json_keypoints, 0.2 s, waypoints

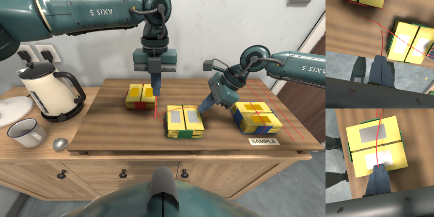R 447 -136 947, 1 47 -88, 100 -1 1, 0. L 448 20 1024, -12 0 -99, -3 -100 0, 0. Base. Head 0 45. Camera 110 0 1285, 71 0 -71, 0 -100 0
{"right": {"points": [445.3, -192.1, 1053.3, 436.9, -135.9, 947.2, 456.9, -136.1, 947.4]}, "left": {"points": [462.6, 19.7, 1143.1, 447.8, 10.0, 1024.0, 448.5, 30.0, 1024.0]}, "base": [0.0, 0.0, 0.000], "head": [0.001, 0.785]}

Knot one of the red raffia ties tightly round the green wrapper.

{"right": {"points": [445.5, -192.1, 1053.2, 437.0, -135.9, 947.1, 457.0, -136.0, 947.3]}, "left": {"points": [491.1, 13.3, 1136.5, 477.2, -1.4, 1017.8, 471.6, 18.2, 1017.8]}, "base": [0.1, 0.0, 0.000], "head": [0.003, 0.785]}
